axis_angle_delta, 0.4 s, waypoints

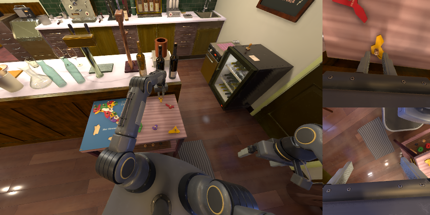R 236 -330 287, 0 0 -100, 0 100 0, 110. L 668 204 49, 0 0 -100, -46 89 0, 27. Base. Camera 43 20 766, 56 16 -81, 28 -96 0

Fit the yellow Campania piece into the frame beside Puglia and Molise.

right position: 0.0 0.0 0.0; rotation: -1.00 0.08 -0.02 0.1
left position: 0.0 0.0 -2.1; rotation: 0.33 0.87 0.37 0.2
base: 0.0 0.0 0.0
